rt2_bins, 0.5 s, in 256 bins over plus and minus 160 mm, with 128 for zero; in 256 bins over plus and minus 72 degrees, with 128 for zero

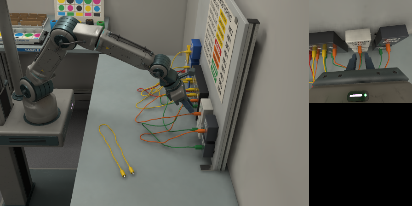R 708 -189 170, 58 0 -82, 0 -100 0, 25. Base. Camera 494 -1257 968, 5 81 -59, 100 -3 4

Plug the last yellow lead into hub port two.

0 44 67 120 128 129 81 191 128 128 128
